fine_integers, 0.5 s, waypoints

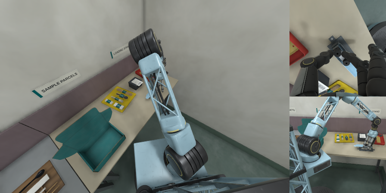R 760 -60 85, 1 0 -100, -100 -7 -1, 24, tips 0 -25 176, 30 100 175, 0 22 178, -30 99 175. Camera 16 191 818, 63 -10 -77, -15 -99 0
75965,-6043,8498,-22901,21401,-67,2368,0,-2522,17629,3034,9968,17480,0,2177,17797,-3034,9945,17480

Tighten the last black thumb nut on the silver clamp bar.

75963,-5989,8755,-30244,8197,-89,3187,0,-2913,17543,3034,11583,16420,0,2588,17699,-3034,11410,16520
